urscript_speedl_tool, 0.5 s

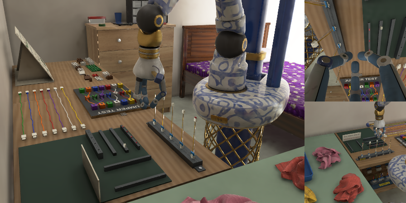R -12 302 780, -3 100 9, -98 -4 20, 13, tips 0 -15 147, 13 7 146, -13 7 146. Camera 430, 0 36 93, 100 -1 0

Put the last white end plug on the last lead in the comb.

speedl(in_tool([0.131, 0.084, 0.132, -0.13, -0.19, -0.19]), a=5)
rq_move(230)
set_thumb([0.000, 0.000, 0.000])
set_index([0.000, 0.000, 0.000])
set_middle([0.000, 0.000, 0.000])
